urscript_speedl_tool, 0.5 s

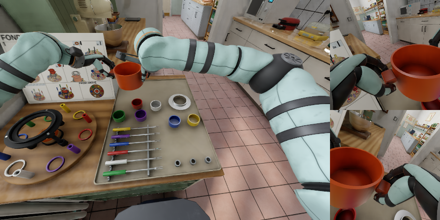R -77 264 402, -32 94 14, 18 -8 98, 21, tips 13 23 104, 18 60 105, 3 54 105. L -215 265 423, 55 83 0, -11 7 -99, 18, tips 13 -23 104, 20 -59 105, 6 -48 105. Base. Head -6 36. Camera 424, 2 76 65, 100 -3 0

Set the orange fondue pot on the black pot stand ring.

speedl(in_tool([0.001, -0.003, -0.002, 0.00, 0.00, 0.00]), a=5) # right
rq_move(236) # right
set_thumb([0.000, 0.000, 0.000]) # right
set_index([0.000, 0.000, 0.000]) # right
set_middle([0.000, 0.000, 0.000]) # right
speedl(in_tool([0.001, 0.002, -0.002, 0.00, -0.02, 0.00]), a=5) # left
rq_move(244) # left
set_thumb([0.000, 0.000, 0.000]) # left
set_index([0.000, 0.000, 0.000]) # left
set_middle([0.000, 0.000, 0.000]) # left
set_base([-0.101, 0.093, 0.334])
set_head([0.00, 0.00])
